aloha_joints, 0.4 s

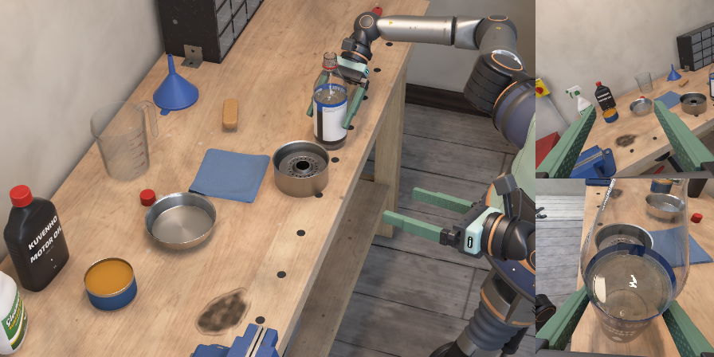R joints 113 134 -111 90 -52 74 -83, 236 -555 82, 68 44 -59, 54 -84 0, 80. L joints 49 27 -20 137 -115 70 3, 395 13 372, 49 -86 -14, -86 -45 -23, 80. Torso joints 375. Camera 947 827 1339, -27 -68 -68, -91 41 -5
[0.860, 0.474, -0.342, 2.394, -2.010, 1.220, 0.048, 1.00, 1.969, 2.336, -1.939, 1.572, -0.905, 1.293, -1.454, 1.00, 0.375]

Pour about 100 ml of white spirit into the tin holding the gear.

[0.860, 0.475, -0.341, 2.394, -2.010, 1.219, 0.048, 1.00, 1.972, 2.339, -1.939, 1.574, -0.905, 1.290, -1.459, 0.93, 0.375]
